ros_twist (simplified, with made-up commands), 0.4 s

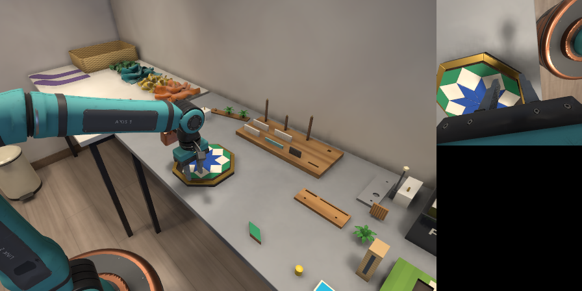R 507 134 51, 0 0 -100, -93 -36 0, 39. Base. Camera 387 -508 637, 25 77 -59, 94 -35 -5

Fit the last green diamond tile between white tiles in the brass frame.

twist: {linear: {x: 0.085, y: -0.222, z: -0.003}, angular: {x: -0.01, y: -0.01, z: 0.03}}
gripper: {position: 0.039}
cmd_vel: {linear: {x: 0.000, y: 0.000}, angular: {z: 0.000}}
